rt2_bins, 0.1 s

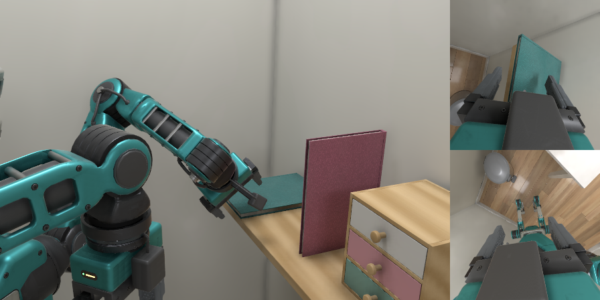R 346 8 1152, 0 0 -100, 0 -100 0, 94. L 283 486 1108, -6 76 -65, 56 56 61, 94. Camera 618 -336 1522, -38 86 -33, 91 40 0

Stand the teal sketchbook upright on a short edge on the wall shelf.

0 128 128 124 128 128 128 0 128 128 125 128 128 128 0
